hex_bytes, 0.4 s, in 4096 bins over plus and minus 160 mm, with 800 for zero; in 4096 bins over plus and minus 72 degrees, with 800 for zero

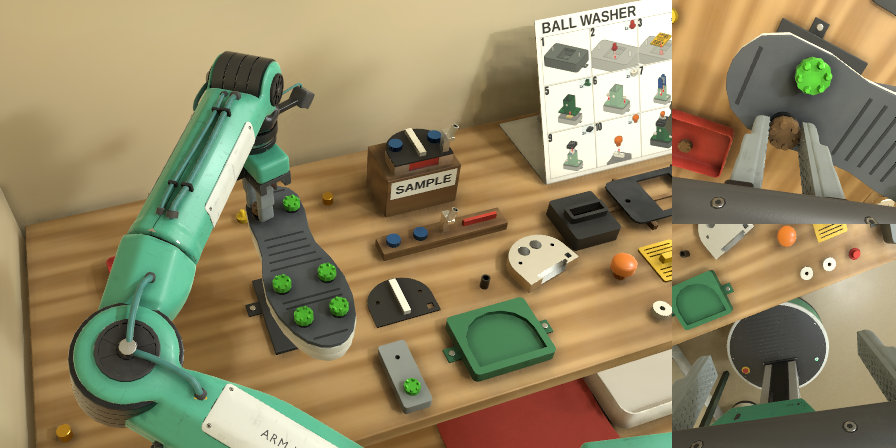R 466 540 686, 0 100 0, 99 0 13, 110. L -109 723 725, 0 100 0, 57 0 -82, 23. Base. Camera 934, 0 72 69, 100 0 0

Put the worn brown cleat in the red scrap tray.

8008008008008008000007BB7D36EF7FC80175FFF8800800800
